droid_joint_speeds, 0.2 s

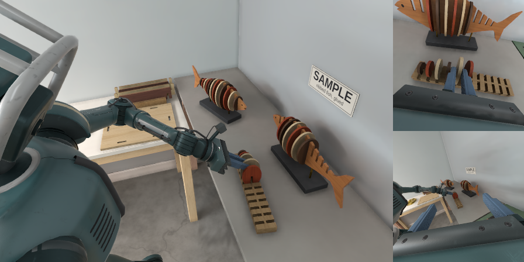R joints -11 48 57 107 -48 88 -45, 333 -407 316, 53 84 -8, 84 -53 -2, 110. L joints 54 50 -74 118 17 -54 -117, 538 139 85, 79 -27 -55, -32 -95 1, 13. Torso joints 299. Base. Camera 204 -372 681, 27 75 -60, 91 -40 -8

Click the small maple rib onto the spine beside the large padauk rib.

[0.00, 0.00, 0.00, 0.00, 0.00, 0.00, 0.00, 0.00, -0.01, -0.01, -0.01, -0.02, -0.02, 0.01, 0.01, 0.88, 0.000, 0.000, 0.000, 0.00]
